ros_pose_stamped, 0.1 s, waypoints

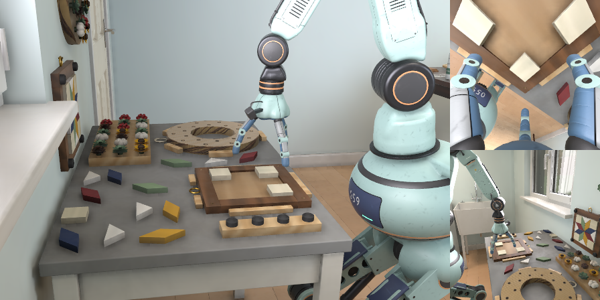R 263 -84 74, 0 0 -100, 14 -99 0, 142, tips 0 -83 146, 71 41 146, -71 41 146. Base. Camera 667 945 443, -26 -91 -32, -96 27 1
pose: {position: {x: 0.2634, y: -0.0836, z: 0.0742}, orientation: {x: 0.998, y: 0.071, z: 0.000, w: 0.000}}
gripper: {position: 0.1421}
thumb: {thumb_x: 0.0000, thumb_y: -0.0834, thumb_z: 0.1463}
index: {index_x: 0.0708, index_y: 0.0407, index_z: 0.1464}
middle: {middle_x: -0.0708, middle_y: 0.0411, middle_z: 0.1462}
base: {forward: 0.0000, left: 0.0000, turn_left: 0.000}

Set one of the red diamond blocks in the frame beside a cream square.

pose: {position: {x: 0.2648, y: -0.0860, z: 0.0742}, orientation: {x: 0.997, y: 0.079, z: -0.001, w: -0.004}}
gripper: {position: 0.1228}
thumb: {thumb_x: 0.0000, thumb_y: -0.0695, thumb_z: 0.1464}
index: {index_x: 0.0598, index_y: 0.0347, index_z: 0.1464}
middle: {middle_x: -0.0595, middle_y: 0.0340, middle_z: 0.1463}
base: {forward: 0.0006, left: 0.0004, turn_left: 0.000}
